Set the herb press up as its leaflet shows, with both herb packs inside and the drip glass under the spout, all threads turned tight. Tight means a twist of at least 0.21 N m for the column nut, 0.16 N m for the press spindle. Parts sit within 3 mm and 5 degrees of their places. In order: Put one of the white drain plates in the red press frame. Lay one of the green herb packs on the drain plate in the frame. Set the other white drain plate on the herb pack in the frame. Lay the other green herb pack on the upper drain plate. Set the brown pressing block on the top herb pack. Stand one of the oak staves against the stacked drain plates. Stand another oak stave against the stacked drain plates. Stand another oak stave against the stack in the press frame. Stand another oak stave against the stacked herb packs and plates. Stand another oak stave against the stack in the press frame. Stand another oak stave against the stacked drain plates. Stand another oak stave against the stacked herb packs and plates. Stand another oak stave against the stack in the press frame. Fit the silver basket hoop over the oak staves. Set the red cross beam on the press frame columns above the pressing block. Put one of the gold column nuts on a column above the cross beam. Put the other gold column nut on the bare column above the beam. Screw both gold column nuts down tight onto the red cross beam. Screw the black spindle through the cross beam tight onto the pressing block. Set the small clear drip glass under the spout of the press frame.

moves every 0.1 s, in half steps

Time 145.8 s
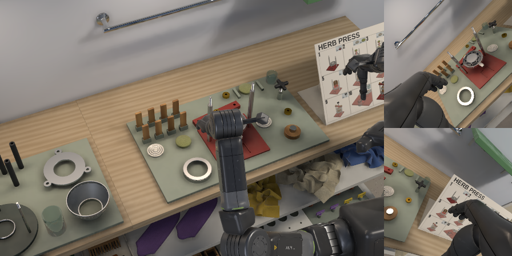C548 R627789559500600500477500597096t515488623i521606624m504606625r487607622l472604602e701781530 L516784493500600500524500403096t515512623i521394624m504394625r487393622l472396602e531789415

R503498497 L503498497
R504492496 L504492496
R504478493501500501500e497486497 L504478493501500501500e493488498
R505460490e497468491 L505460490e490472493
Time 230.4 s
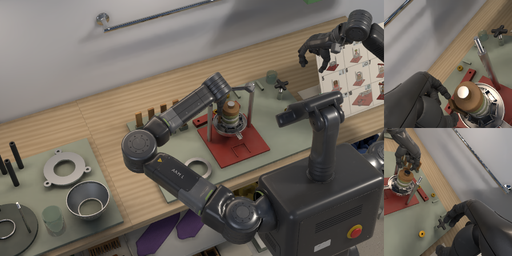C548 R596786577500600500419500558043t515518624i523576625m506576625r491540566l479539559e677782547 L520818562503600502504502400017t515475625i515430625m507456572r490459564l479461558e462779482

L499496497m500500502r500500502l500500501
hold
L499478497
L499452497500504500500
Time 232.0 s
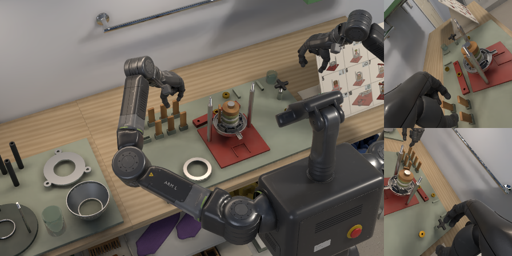C548 R595786577500600500419500558043t515518624i523576625m506576625r491540566l479539559e677782547 L482809561501600500424501435017t515475625i515430625m507456574r490459566l479461559e457788476

L423588496501542503500e515526529
L449570496501528503500e512516521
L473542497501516503500
L490518498
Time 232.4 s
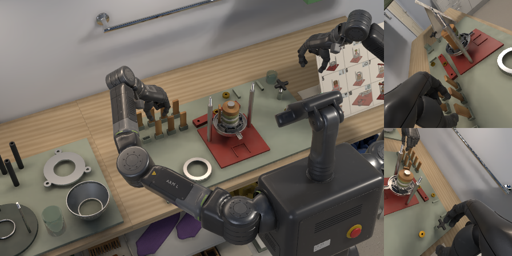C548 R595786577500600500419500558043t515518624i523576625m506576625r491540566l479539559e677782547 L468826561501600500410501457017t515475625i515430625m507456574r490459566l479461559e460793480

hold
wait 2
L501498498
hold
L503498497
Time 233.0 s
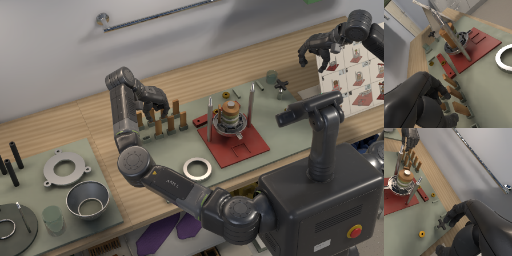C548 R596786577500600500419500558043t515518624i523576625m506576625r491540566l479539559e677782547 L468827561500600500409500458017t515475625i515430625m507456574r490459566l479461559e460793480

hold
L501498498
hold
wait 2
L501512498t500494500i500504500
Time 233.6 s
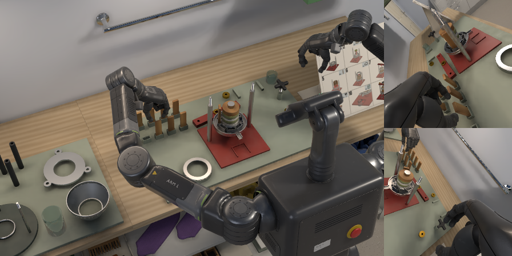C548 R596786577500600500419500558043t515518624i523576625m506576625r491540566l479539559e677782547 L468827561500600500409500458017t515475625i515430625m507456574r490459566l479461559e460793480

L503524499
L501528498t500494500i500505500
L501520498t500495500i500505500
Lt500495500i500505500
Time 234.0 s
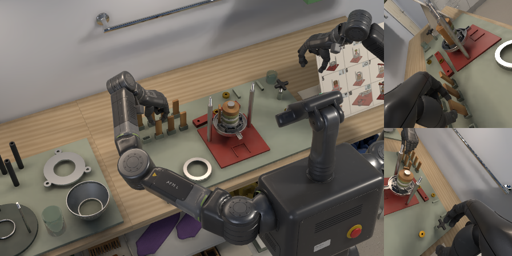C548 R596786577500600500419500558043t515518624i523576625m506576625r491540566l479539559e677782547 L468832561500600500409500458009t515469625i515435626m507456574r490459566l479461559e460795480

L501504498t500497499i500503499
Lt501493497i501507497m500500498r500500497l500500498
Lm500500497l501500497
Lt501491498i501508499
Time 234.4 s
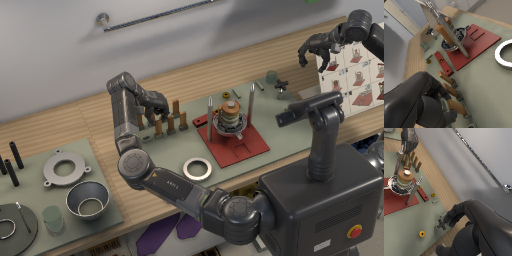C548 R596786577500600500419500558043t515518624i523576625m506576625r491540566l479539559e677782547 L468833561500600500409500458008t515469624i515436625m507456571r491460563l479461557e460796480

Li501507499m500500497r499500497l501499497
Lm500500497
Li501508498m500500497r500500497l500500498
Lm500500497r500499497l500500498
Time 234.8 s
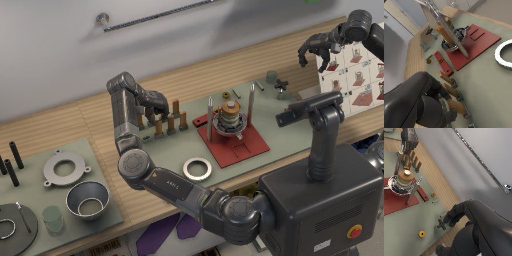C548 R596786577500600500419500558043t515518624i523576625m506576625r491540566l479539559e677782547 L468833561500600500409500458007t515468625i515436626m507456568r490460560l479460554e460796480

hold
Lm500500497l500499498
L501494498
L502486496i501508498r500499499l500499499
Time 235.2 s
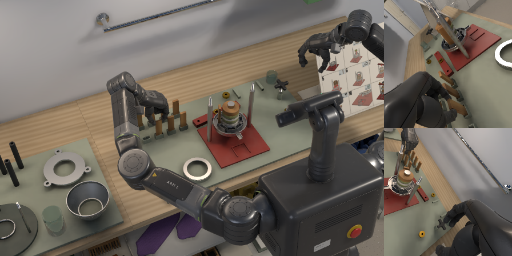C548 R596786577500600500419500558043t515518624i523576625m506576625r491540566l479539559e677782547 L468832561500600500409500458007t515467624i515436626m507456565r490459558l478459552e460796480

L502472496
L500458496
L514440489500494500500
L543420473500484500500
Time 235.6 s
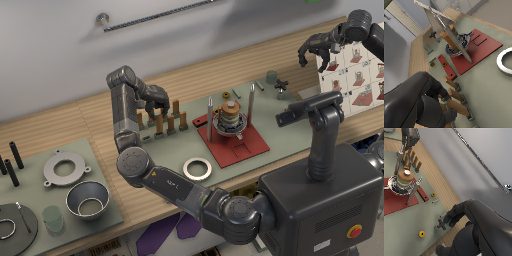C548 R595786577500600500419500558043t515518624i523576625m506576625r491540566l479539559e677782547 L470823560500600500410500456006t515467624i515436626m507456565r490458558l478459552e459793480

L571410455500476500500e467472443
L593408441500470500500e465468436
L604414435500466500500e472468441
L612418432500462500500e479466449
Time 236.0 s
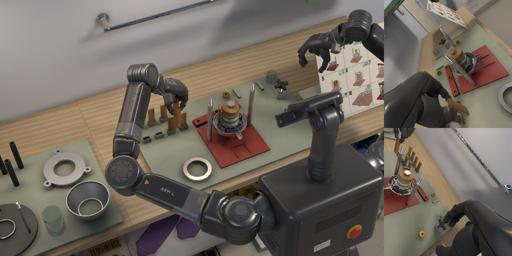C548 R596786577500600500419500558043t515518624i523576625m506576625r491540566l479539559e677782547 L488806549499600500421499438006t515467624i515437625m507456565r490458558l478459552e453787468

L615420436500458500500e490456465
L617422441500456500500
L621418456501454498500
L623418475501454498500
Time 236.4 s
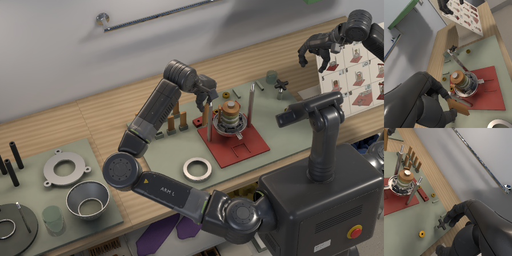C548 R596786577500600500419500558043t515518624i523576625m506576625r491540566l479539559e677782547 L511791539498600501443500418006t515467624i515437625m507456564r490458558l478459552e453777464

L621418509500454500500
L613424547500454500500e575408582
L596446574500456500500e586418585
L578476590501460498500t499494498e586444581
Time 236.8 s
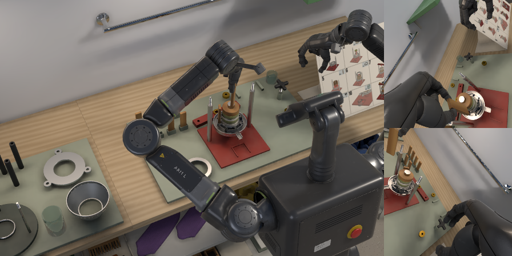C548 R596786577500600500419500558043t515518624i523576625m506576625r491540566l479539559e677782547 L531779549497600500470499405005t515467624i515437625m507456564r490458558l478459552e465761478

L560522586501462498500e570476569
L542578572502464501500
L527614547502466501500
L516638527502468501500
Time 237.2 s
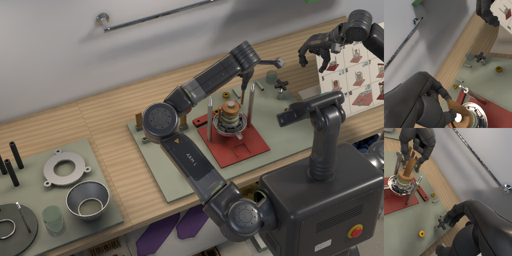C548 R596786577500600500419500558043t515518624i523576625m506576625r491540566l479539559e677782547 L540794562497600499493499400007t514468624i515437625m507456564r490458558l478459552e476760490

L508624512503474499500e503542523
L503598503503482499500
L498558499500490500500
L499526497500496500500t502492498
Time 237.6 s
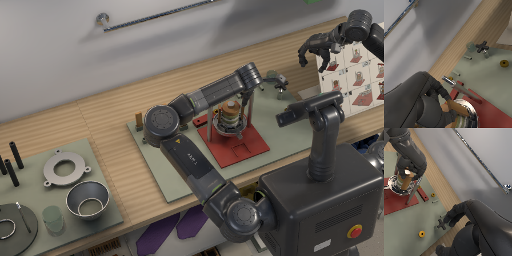C548 R596786577500600500418500558043t515518624i523576625m506576625r491540566l479539559e677782547 L541811564497600500504500400007t514468624i515436626m507456564r490458558l478459552e477767494

hold
hold
hold
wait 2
L497498497
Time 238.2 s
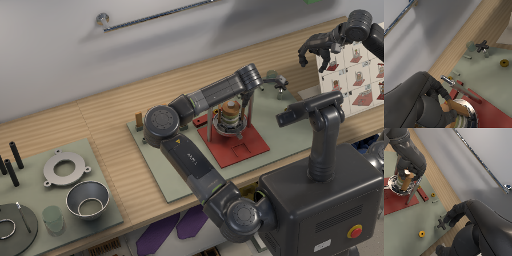C548 R596786577500600500419500558043t515518624i523576625m506576625r491540566l479539559e677782547 L541812564497600500504500400008t515469624i515436626m507456564r490458558l478459552e477767494

hold
L497498497
hold
hold
L497502497502498501500
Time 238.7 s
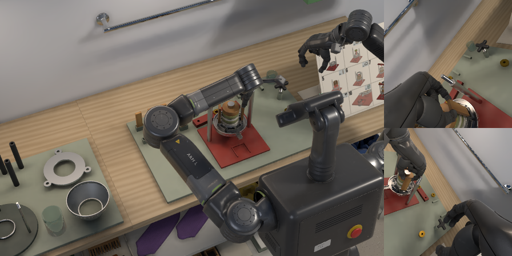C548 R596786577500600500419500558043t515518624i523576625m506576625r491540566l479539559e677782547 L540812564497600500504500400008t515468624i515436626m507456564r490458558l478459552e476767494

L496508494503496499500
L496512494
L497514497
L499516497
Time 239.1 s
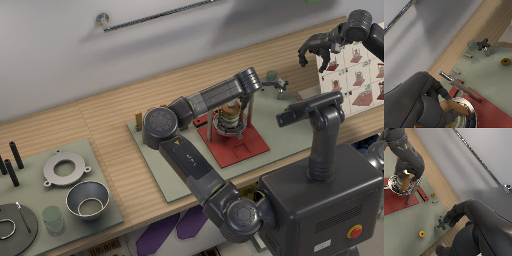C548 R596786577500600500419500558043t515518624i523576625m506576625r491540566l479539559e677782547 L540814563498600501506501400008t515468624i515436626m507456564r490458558l478459552e476769494

L499518497
L499514497
L499508497
L499504497
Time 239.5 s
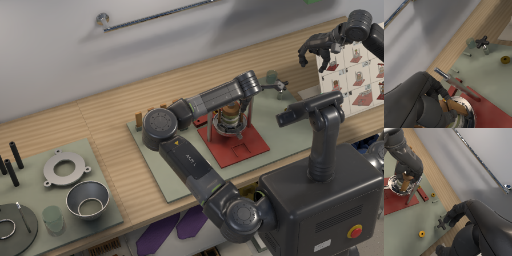C548 R596786577500600500419500558043t515518624i523576625m506576625r491540566l479539559e677782547 L540817563498600501506501400008t515468624i515436626m507456564r490458558l478459552e475770494

L499500497
hold
hold
Lt500496499i500504499
Lt499500500i500501500
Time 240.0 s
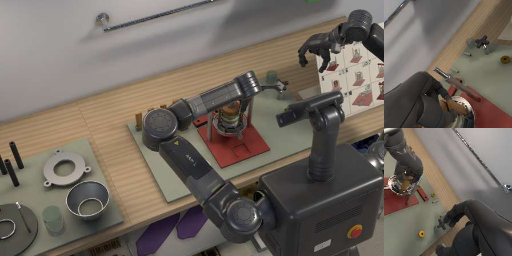C548 R596786577500600500419500558043t515518624i523576625m506576625r491540566l479539559e677782547 L540817563498600501506501400008t515469624i515436626m507456564r490458558l478459552e475771494

Lt500501500i500499500
Lt500502500i500498500
Lt501502500i500498500
Lt500503500i500497500
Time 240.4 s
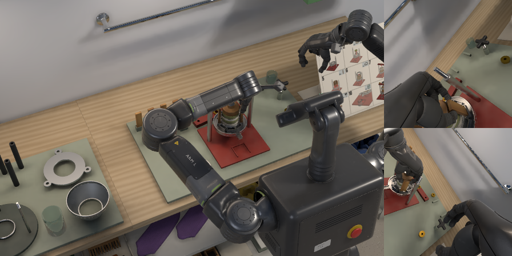C548 R596786577500600500419500558043t515518624i523576625m506576625r491540566l479539559e677782547 L540817563498600501506501400012t515471625i515433626m507456564r490458558l478459552e475771494

Lt500504500m500500502r500500502l500500502
Lt500503500m500501506r500500503
Lm499500506r500501504l501502505
Lm499500506r500500504
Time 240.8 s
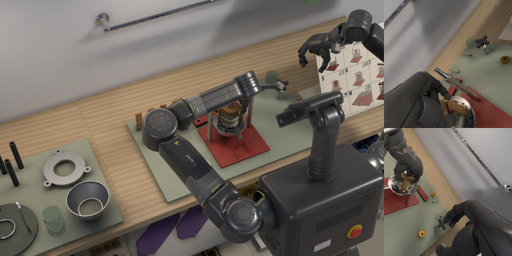C548 R596786577500600500419500558043t515518624i523576625m506576625r491540566l479539559e677782547 L540817563498600501506501400016t514474625i515431626m506457570r490459561l479460556e475771494

Lm499500504r500500502l500500503
Lm500500502r500500502l500500502
Lm500500502r500500502l500500502
hold
Lr500501501
L499496497r500501501
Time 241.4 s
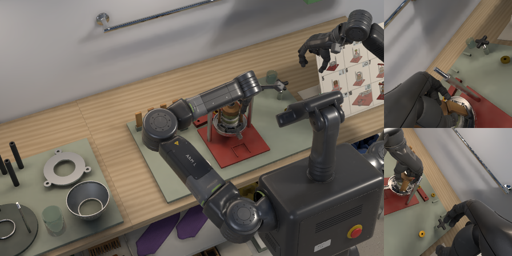C548 R596786577500600500419500558043t515518624i523576625m506576625r491540566l479539559e677782547 L540817563498600501506501400016t514475625i515431626m506457574r490458565l479461559e475771494

L499488497
L499478497r500501501
L499474497
L499476497
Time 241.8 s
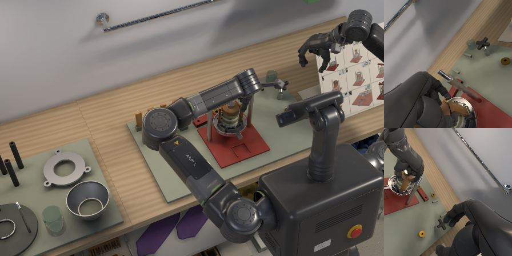C548 R596786577500600500419500558043t515518624i523576625m506576625r491540566l479539559e677782547 L540814563498600501506501400016t514475625i515431626m506457574r490460566l479461559e476769494

L499482497
hold
hold
hold
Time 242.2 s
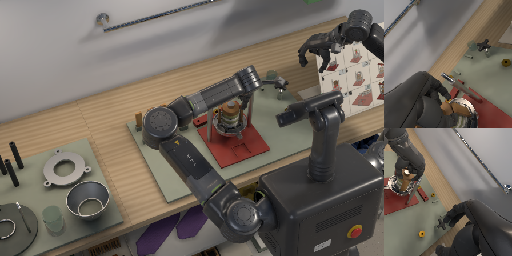C548 R596786577500600500419500558043t515518624i523576625m506576625r491540566l479539559e677782547 L540812563498600501506501400016t514475625i515431626m506457574r490460566l479461559e476768494

L491474500500498500500t501496500i500505500
L480452504500494500500t501496499i500505499e501476492
L451450520501488498500t501492498i501509498m500500498r500500498l500500498e494476484
L422474532501484498500t500499500i500502500m500499500r499500500l500500501
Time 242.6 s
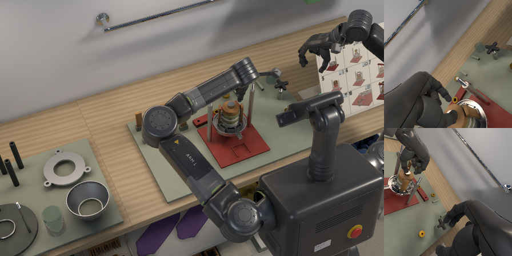C548 R596786577500600500419500558043t515518624i523576625m506576625r491540566l479539559e677782547 L536806565498600501510501400009t515470624i516436625m506457574r490460566l479461559e476765492

L392510543501478498500t500497499i500504499m500500499r500500499l501500500
L378540546501474498500t500496499i500505499m500500497r500500497l501500498
L370558540501470498500t500501500i499500500m500500501r500500501l500500501
L367562527500470500500t500499500i500502500m500500501r500499500l500501500
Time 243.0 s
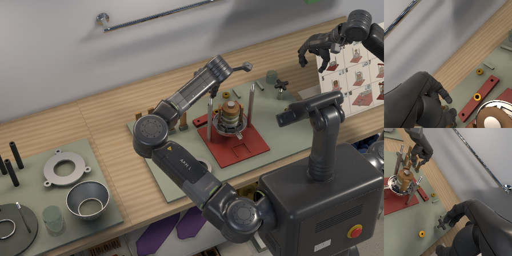C548 R596786577500600500419500558043t515518624i523576625m506576625r491540566l479539559e677782547 L510814575499600500528500404004t515468623i516440625m506457572r490460565l479461559e470771488

L371560498500474500500t499503501i499496501m500500502r500500502l500500502e457534460
L384556474500478500500t500502501m500500501r500500501e452528447
L416550468501484498500e460524453
L453544478501490498500
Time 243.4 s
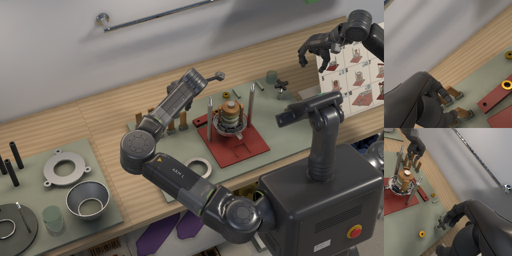C548 R595786577500600500418500558043t515518624i523576625m506576625r491540566l479539559e677782547 L490824571500600500541500409008t515470624i515437625m506457574r490460566l479461560e461777480

L483526490i500499500
hold
L499498497
hold
hold
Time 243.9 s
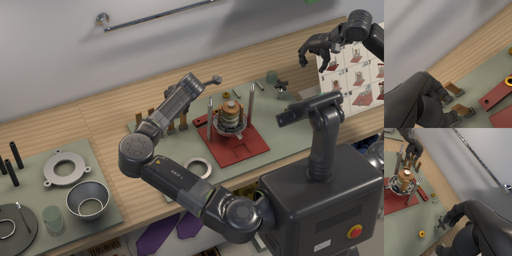C548 R596786577500600500419500558043t515518624i523576625m506576625r491540566l479539559e677782547 L489827571500600500542500409008t515470624i515437625m506457574r490460566l479461560e460779479

L499508497t500495500i500504500
L499520497
L499524497t500495500i501504500
L501518498t500496500i501505500
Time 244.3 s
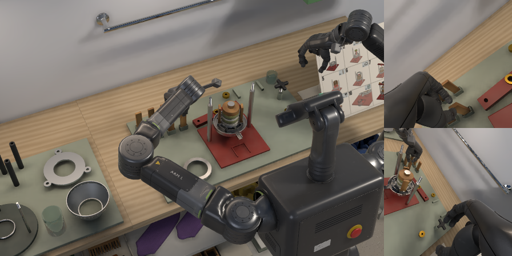C548 R596786577500600500419500558043t515518624i523576625m506576625r491540566l479539559e677782547 L489830571500600500542500409002t515465624i516441625m506457574r490460566l479461560e460780479

Lt500496500
L501502498t500496500i500505500
Lt500498499i500502499
Lt501494497i501507497m500500498r500499498l500500498
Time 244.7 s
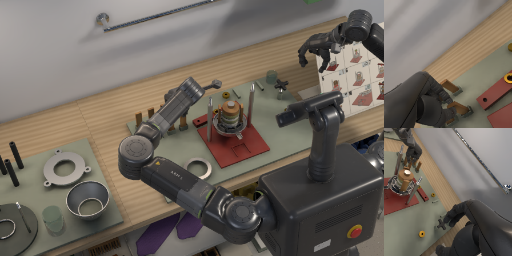C548 R596786577500600500419500558043t515518624i523576625m506576625r491540566l479539559e677782547 L489832571500600500542500409000t515463625i516443626m506457574r490460566l479461560e460781479

Lt501493497m500500497r500500497
L499498497i501507498m500500497r500500497l501500497
Lm500500497r500500497
Lm500500497r500500497l501499498
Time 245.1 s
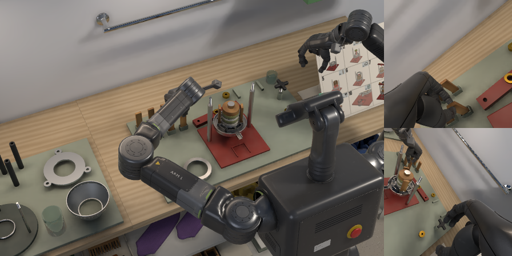C548 R596786577500600500419500558043t515518624i523576625m506576625r491540566l479539559e677782547 L489832571500600500542500409000t515463624i516444625m506456570r490460562l479461556e459781479

Lm500500497r500500497l500500498
hold
Lt500493498m500500497r500499497l500500498
L501494498
L501488498
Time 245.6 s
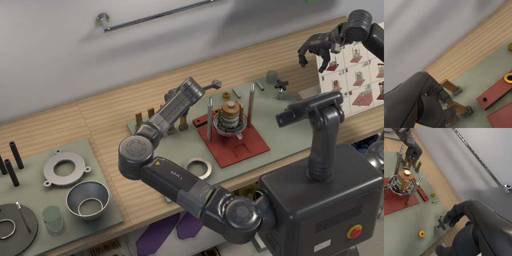C548 R596786577500600500419500558043t515518624i523576625m506576625r491540566l479539559e677782547 L489832571500600500542500409000t515463624i516444625m506456567r490459559l479460554e459781479

L501476498m500499498r499499499l500499499
L499466497
L510454507500502500500
L526442525497508501500
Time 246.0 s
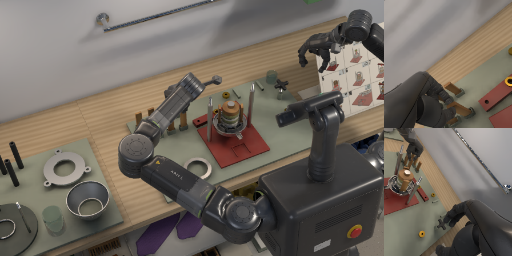C548 R596786577500600500419500558043t515518624i523576625m506576625r491540566l479539559e677782547 L489827571500600500542500409000t515463624i516444625m506455565r490458558l478459553e460779479

L554432540497516501500e541464545
L581428544496522498500e554458555
L601424529496526498500
L612422505496530498500
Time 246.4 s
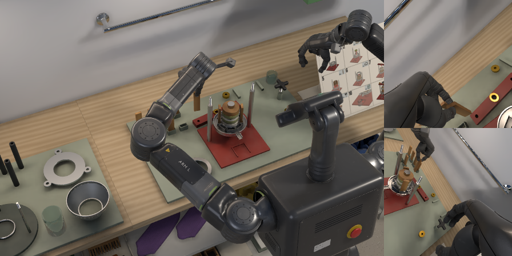C548 R596786577500600500419500558043t515518624i523576625m506576625r491540566l479539559e677782547 L504813579501600497529497404000t515463624i516444625m506455565r490458558l478459553e469772488

L613422483498530499500
L612430472498526499500
L591450473498520499500
L561478482498512499500
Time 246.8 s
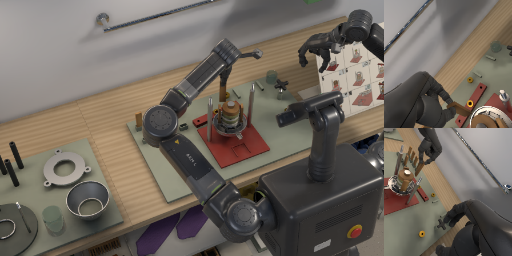C548 R596786577500600500419500558043t515518624i523576625m506576625r491540566l479539559e677782547 L525800575500600496512496401000t515463624i516444625m506455564r490458558l478459553e477765493

L529498489498506499500
L510504493
hold
L499498497
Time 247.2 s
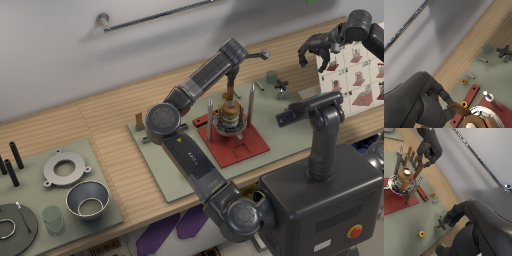C548 R596786577500600500419500558043t515518624i523576625m506576625r491540566l479539559e677782547 L529800574500600495509495401000t515463624i516444625m506455564r490458558l478459553e478765494

hold
L499500497
L499518497505500498500e493506497
L498536495508498497500e484516493
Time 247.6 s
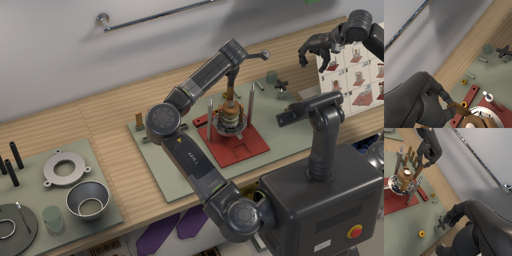C548 R596786577500600500419500558043t515518624i523576625m506576625r491540566l479539559e677782547 L529801574501600496509496401000t515463624i516444625m506455564r490458558l478459553e478765494

L498546495507498499500e483524494
L497546497e489522499
L499538497
L499530497
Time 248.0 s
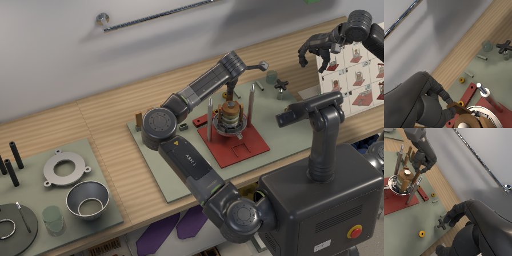C548 R596786577500600500419500558043t515518624i523576625m506576625r491540566l479539559e677783547 L529810574501600499510499401000t515463624i516444625m506455564r490458558l478459553e475769493

L499518497t502493499r500499499
L500514496
L500508496
L499506497
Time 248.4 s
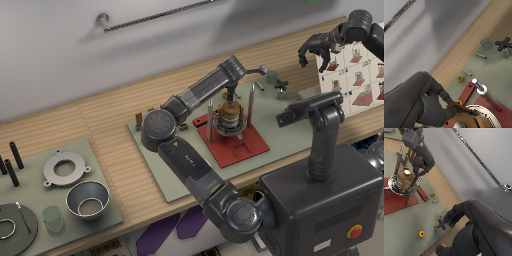C548 R596786577500600500419500558043t515518624i523576625m506576625r491540566l479539559e677782547 L529813574501600499510499401000t516463625i516444625m506455564r490458557l478459553e475771494

hold
L499502497
hold
hold
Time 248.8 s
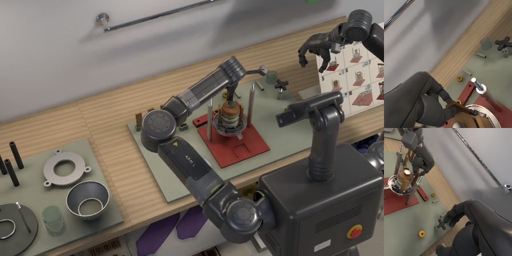C548 R596786577500600500419500558043t515518624i523576625m506576625r491540566l479539559e677782547 L529814574501600499510499401000t516463625i516444625m506455564r490458557l478459553e475771494

hold
Lt500497499i500503499
L498500499t499500500i500501500
Lt500501500i500499500
Lt500501500i500498500
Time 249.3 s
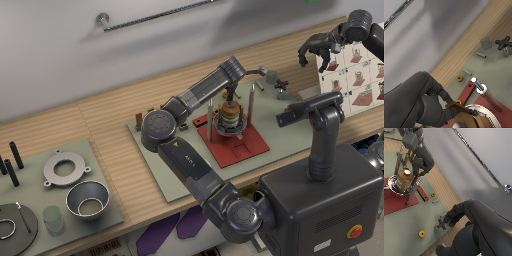C548 R596786577500600500419500558043t515518624i523576625m506576625r491540566l479539559e677782547 L529814574501600499510499401000t515464625i516443626m506455564r490458557l478459553e475771494

Lt501502500i500498500
Lt500503500i499497500
Lt500505500i499495500m500500502r500502502l500501502
Lr500501504l500501504
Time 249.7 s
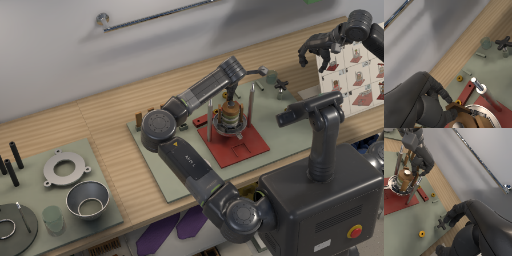C548 R596786577500600500419500558043t515518624i523576625m506576625r491540566l479539559e677782547 L529814574501600499510499401005t515467625i516440626m507455565r490458558l478459553e475771494

Lm500502505
Li500498500m500501504r500500502l500500503
Lr500500502l501500502
Lm500500502r500500502
Lm500500502r500500502l501500502
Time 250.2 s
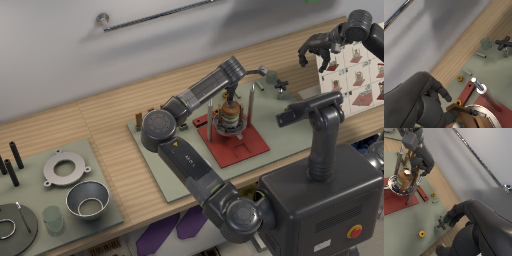C548 R596786577500600500419500558043t515518624i523576625m506576625r491540566l479539559e677782547 L529814574501600499510499401008t515470625i515436626m507457571r490459563l479460558e475771494

Lm500500502r500500502
Lm500500502r500500502
Lm500500502r500500502l500501501
L499496497m500500502
Lr500501501
L496484498
L491468496500498500500
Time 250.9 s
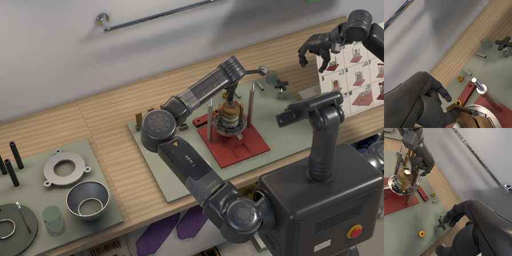C548 R596786577500600500419500558043t515518624i523576625m506576625r491540566l479539559e677782547 L529813574501600499510499401009t515470625i515436626m507457574r490460566l478461560e475771494

L464458492500494500500
L422464484502488501500
L383482477502482501500e447498443
L363500473500476500500e443506437
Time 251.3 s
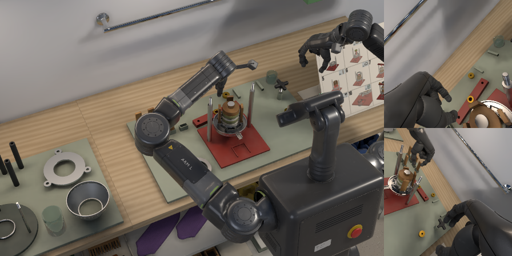C548 R596786577500600500419500558043t515518624i523576625m506576625r491540566l479539559e677782547 L519807573501600500515500401009t515470625i515436626m507457574r490460566l478461560e469769487

L359518473500474500500e444518435
L360532474500474500500e449528439
L370550476501476503500e455534444
L388566480501478503500e465536456
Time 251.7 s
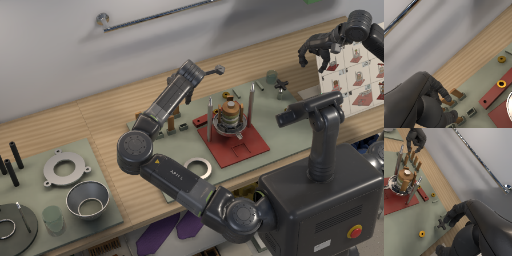C548 R596786577500600500419500558043t515518624i523576625m506576625r491540566l479539559e677782547 L489813568501600500534500406009t515470625i515436626m507457574r490460566l478461560e459774475

L422576484499482502500e477534470
L458568490500488500500
L485546493
L499522497
